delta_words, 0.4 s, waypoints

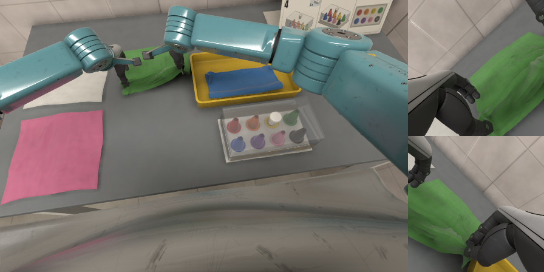R -80 473 468, 0 100 2, -19 -2 98, 0, tips 16 34 124, 21 46 124, 5 44 124. L -253 496 437, 0 100 1, 25 2 -97, 48, tips 15 -15 125, 21 -78 125, 4 -79 125. Base. Head -9 66. Camera 546, 0 91 41, 100 0 0

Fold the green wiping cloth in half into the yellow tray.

R down 1 tipnear 1t502531486i496480490m501493495 L right 1 down 14 cw 1 open 1t500500500i500500500m499500500 B500500500 E500500
